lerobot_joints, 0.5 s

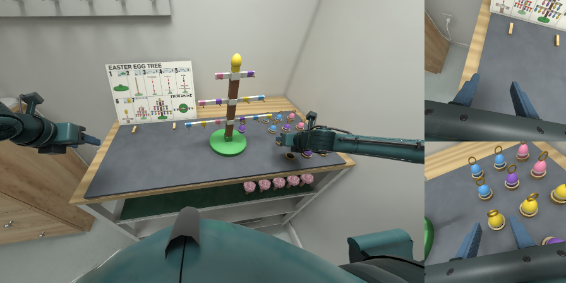R joints 94 78 -119 118 25 -48 84, 502 -385 923, 73 -14 -67, -19 -98 0, 50. L joints 72 78 -68 122 66 -71 46, 479 339 1026, 57 0 -82, -1 -100 0, 56. Torso joints 409. Base. Camera 110 -12 1340, 71 -10 -70, -14 -99 0
{"right_j1.pos": 93.7, "right_j2.pos": 77.8, "right_j3.pos": -118.6, "right_j4.pos": 118.3, "right_j5.pos": 25.2, "right_j6.pos": -48.4, "right_j7.pos": 83.5, "right_grip.pos": 46, "left_j1.pos": 72.1, "left_j2.pos": 78.3, "left_j3.pos": -67.5, "left_j4.pos": 122.2, "left_j5.pos": 65.6, "left_j6.pos": -71.1, "left_j7.pos": 45.5, "left_grip.pos": 51, "t1.pos": 408.6, "forward.pos": 0.0, "left.pos": 0.0, "turn_left.pos": 0.0}

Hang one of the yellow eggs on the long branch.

{"right_j1.pos": 92.0, "right_j2.pos": 72.5, "right_j3.pos": -120.6, "right_j4.pos": 111.1, "right_j5.pos": 23.0, "right_j6.pos": -44.6, "right_j7.pos": 87.5, "right_grip.pos": 46, "left_j1.pos": 72.0, "left_j2.pos": 78.3, "left_j3.pos": -67.6, "left_j4.pos": 122.2, "left_j5.pos": 65.4, "left_j6.pos": -70.8, "left_j7.pos": 45.6, "left_grip.pos": 51, "t1.pos": 410.1, "forward.pos": 0.3, "left.pos": 0.1, "turn_left.pos": 0.0}
